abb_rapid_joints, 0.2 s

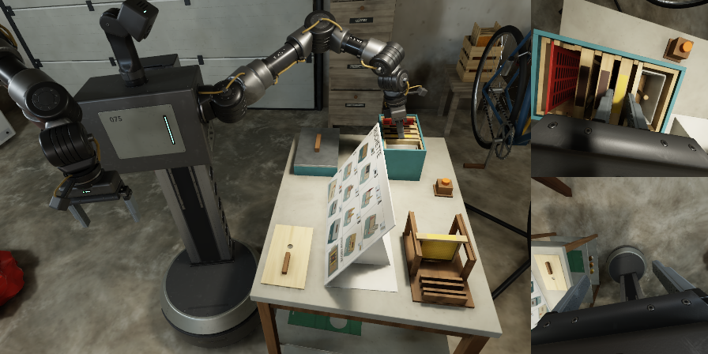R joints 149 -6 -133 101 -29 49 -159, 457 -10 310, 0 0 -100, 0 -100 0, 110. L joints 60 131 -90 85 -57 12 -52, 2 837 142, 5 24 -97, 97 -23 0, 24. Torso joints 726. Base. Camera 1011 381 846, -77 -3 -64, 4 99 -10
T_ROB_R: MoveAbsJ [148.7,-5.9,-133.3,101.2,-28.8,48.8,-158.5], vmax, fine, tool0;
T_ROB_R: g_MoveTo 110.0;
T_ROB_L: MoveAbsJ [60.5,130.7,-89.6,84.5,-57.2,12.3,-52.4], vmax, fine, tool0;
T_ROB_L: g_MoveTo 23.6;
Set_torso [726.4];
Set_base [0.0,0.0,0.0];

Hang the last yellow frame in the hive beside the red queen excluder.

T_ROB_R: MoveAbsJ [148.7,-5.8,-133.4,101.3,-28.8,48.7,-158.6], vmax, fine, tool0;
T_ROB_L: MoveAbsJ [58.5,131.1,-86.8,84.8,-58.5,13.3,-51.8], vmax, fine, tool0;
T_ROB_L: g_MoveTo 26.6;
Set_base [-0.1,-0.1,0.0];
